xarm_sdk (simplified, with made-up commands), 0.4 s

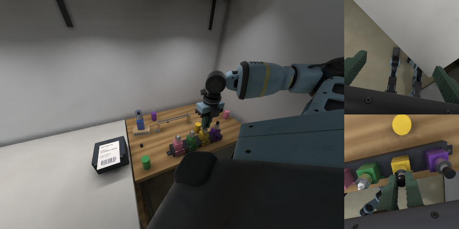R 275 -511 112, 1 0 -100, -56 -83 0, 14. L 442 134 272, 0 0 -100, 0 -100 0, 110. Head -57 34. Camera 183 -74 460, 45 -69 -57, -84 -54 0
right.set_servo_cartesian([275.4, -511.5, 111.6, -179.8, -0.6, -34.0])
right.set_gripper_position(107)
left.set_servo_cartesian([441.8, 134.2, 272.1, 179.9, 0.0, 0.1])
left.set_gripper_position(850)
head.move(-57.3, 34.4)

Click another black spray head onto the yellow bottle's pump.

right.set_servo_cartesian([275.4, -511.4, 111.6, -179.8, -0.6, -34.0])
right.set_gripper_position(199)
left.set_servo_cartesian([442.2, 133.8, 272.2, 180.0, 0.0, 0.2])
head.move(-57.2, 34.5)
